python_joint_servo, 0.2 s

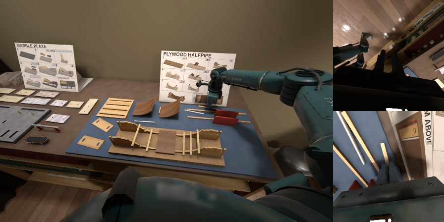R joints 83 47 -105 61 -85 71 -45, 552 -401 885, 0 -1 -100, 85 -52 0, 7. L joints 64 101 -68 122 93 -85 -57, 303 444 1012, 0 0 -100, 98 19 0, 18. Torso joints 448. Base. Head -15 45. Camera 108 -21 1378, 68 -19 -71, -26 -96 0
right.servo_j([1.451, 0.827, -1.826, 1.060, -1.477, 1.233, -0.792])
right.gripper.move(0.007)
left.servo_j([1.121, 1.755, -1.183, 2.121, 1.615, -1.482, -1.000])
left.gripper.move(0.018)
torso.move(0.448)
base.move(0.000, 0.000, 0.000)
head.move(-0.267, 0.784)

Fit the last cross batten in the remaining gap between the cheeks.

right.servo_j([1.461, 0.836, -1.826, 1.077, -1.479, 1.242, -0.785])
right.gripper.move(0.000)
